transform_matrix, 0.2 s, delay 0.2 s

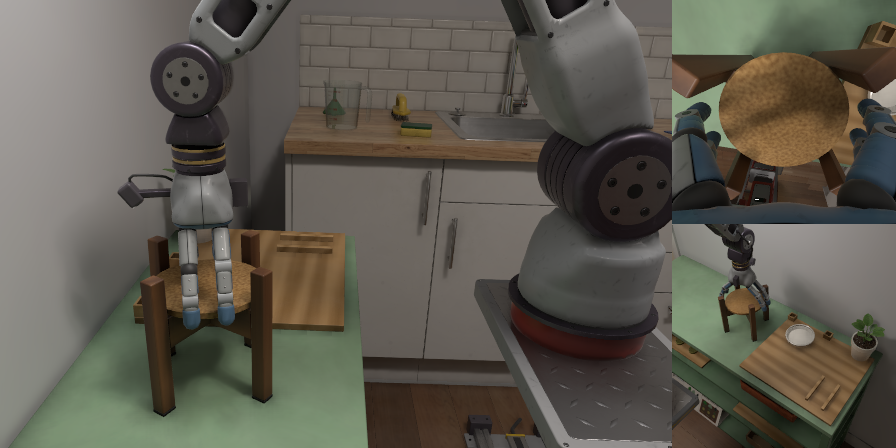R 753 10 133, 0 0 -100, 25 -97 0, 126, tips 19 -86 139, 18 86 139, -18 87 139, -18 -86 139. Camera 599 613 451, 0 -93 -36, -100 -1 3
matrix: 0.969 0.248 -0.005 0.753 0.248 -0.969 -0.002 0.010 -0.005 0.000 -1.000 0.133; gripper: 0.126; thumb: 0.019 -0.086 0.139; index: 0.018 0.086 0.139; middle: -0.018 0.087 0.139; ring: -0.018 -0.086 0.139

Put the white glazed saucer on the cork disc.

matrix: 0.969 0.248 -0.005 0.753 0.248 -0.969 -0.001 0.009 -0.005 0.000 -1.000 0.143; thumb: 0.019 -0.087 0.138; index: 0.018 0.086 0.140; middle: -0.018 0.086 0.140; ring: -0.018 -0.086 0.140
